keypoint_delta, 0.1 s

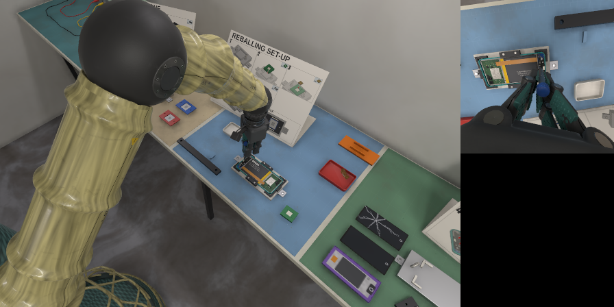R 66 763 565, -1 100 0, -39 0 92, 8. Base. Camera 856, -1 81 58, 100 1 0

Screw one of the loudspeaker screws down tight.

R500501497496501502507501496 B500500500
